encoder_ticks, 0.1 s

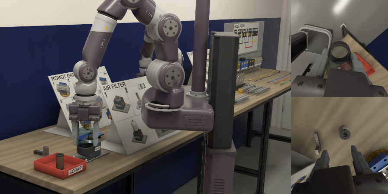R joints 74 50 19 63 0 49 -2, 196 -672 105, -1 2 -100, -95 -31 0, 54. L joints 29 4 35 118 -2 23 64, 301 324 162, -1 1 -100, 100 3 -1, 53. Torso joints 760. Base. Camera 11 1606 595, 8 -97 -21, -100 -9 3
2892,2621,2270,2763,2046,2601,2022,54,2378,2098,2449,3388,2030,2305,2781,53,760,0,0,2048

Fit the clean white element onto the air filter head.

2914,2715,2226,2665,2039,2639,2050,54,2378,2099,2449,3387,2029,2305,2782,47,760,0,0,2048
